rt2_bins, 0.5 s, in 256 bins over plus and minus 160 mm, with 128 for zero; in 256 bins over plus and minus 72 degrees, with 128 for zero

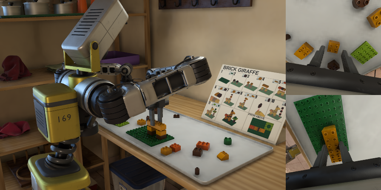R 363 11 76, 1 0 -100, 100 6 1, 30. L 396 317 53, 0 0 -100, -77 -64 0, 45. Base. Camera -346 -1005 549, 52 81 -27, 84 -54 -3

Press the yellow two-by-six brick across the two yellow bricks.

0 128 127 115 128 128 128 254 128 128 128 128 128 128 150 128 128 128
